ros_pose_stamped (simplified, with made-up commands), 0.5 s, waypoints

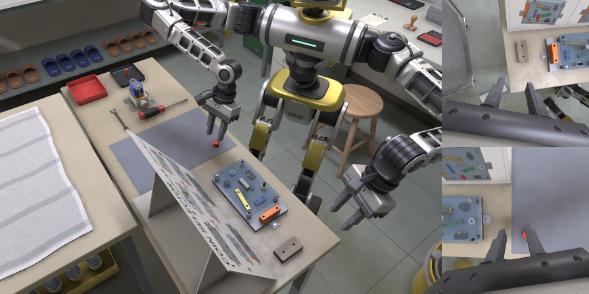R 366 -163 85, 28 -7 -96, -24 -97 0, 35. L 521 257 143, 25 -27 -93, -72 -69 0, 40. Base. Camera 1008 202 803, -61 -33 -73, -47 88 0
right_pose: {position: {x: 0.3657, y: -0.1627, z: 0.0849}, orientation: {x: 0.982, y: -0.118, z: 0.146, w: 0.019}}
right_gripper: {position: 0.0350}
left_pose: {position: {x: 0.5207, y: 0.2566, z: 0.1433}, orientation: {x: 0.904, y: -0.386, z: 0.170, w: 0.075}}
left_gripper: {position: 0.0401}
base: {forward: 0.0000, left: 0.0000, turn_left: 0.000}

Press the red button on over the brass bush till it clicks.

right_pose: {position: {x: 0.3390, y: -0.1775, z: 0.0643}, orientation: {x: 0.981, y: 0.051, z: 0.186, w: -0.009}}
left_pose: {position: {x: 0.5234, y: 0.2642, z: 0.1425}, orientation: {x: 0.909, y: -0.371, z: 0.177, w: 0.075}}
base: {forward: -0.0001, left: 0.0001, turn_left: 0.000}
